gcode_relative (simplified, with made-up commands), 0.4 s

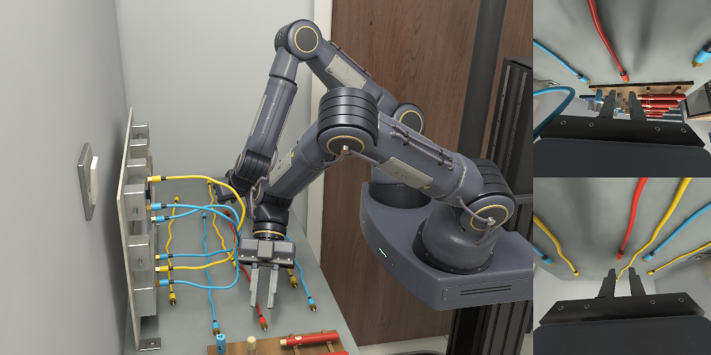R 498 -252 52, 22 -67 -71, 95 31 0, 23. L 478 194 53, 22 68 -70, -95 31 -1, 23. Base. Camera 617 1055 727, -15 -89 -42, -99 17 0

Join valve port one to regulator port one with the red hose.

T1 G91 G1 X0.3 Y0.1 Z-25.6
T2 G91 G1 X0.4 Y-1.4 Z-26.1 A0.1 B0.3 C-0.3 S22.9
